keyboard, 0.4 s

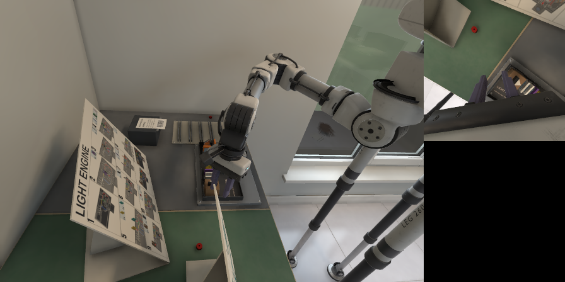R 71 484 419, -9 99 -12, -80 0 59, 33. Base. Camera 1389, 6 60 80, 100 -10 0

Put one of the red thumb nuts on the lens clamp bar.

> a26 s67 k2 q39 j1
